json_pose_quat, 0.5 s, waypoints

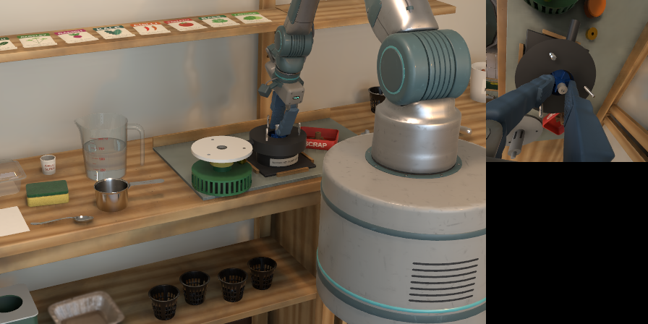R 652 129 110, 26 8 -96, 92 29 27, 23. Base. Camera -1252 515 867, 90 -14 -41, -15 -99 2
{"arm": {"position": [0.652, 0.129, 0.110], "rotation": [0.084, 0.586, 0.798, 0.109], "gripper": 0.023}, "base": [0.000, 0.000, 0.000]}

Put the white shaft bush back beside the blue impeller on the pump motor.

{"arm": {"position": [0.655, 0.130, 0.113], "rotation": [0.085, 0.586, 0.798, 0.110], "gripper": 0.020}}
